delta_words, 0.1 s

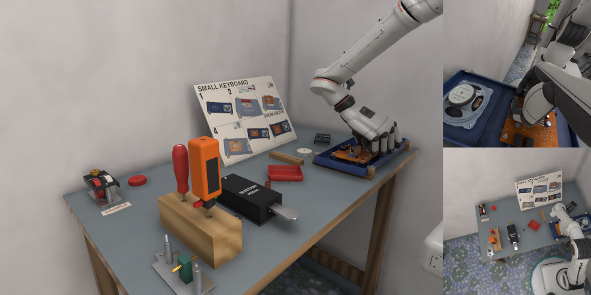R 503 331 838, 30 93 23, 63 -1 -78, 6, tips 24 47 155, 25 87 157, 9 62 105, -14 57 94, -30 55 85. Camera 364, -1 33 94, 100 4 0

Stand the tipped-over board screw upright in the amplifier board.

R left 1 down 1 close 5t500505499i500495500m500500500r500500499l500500500
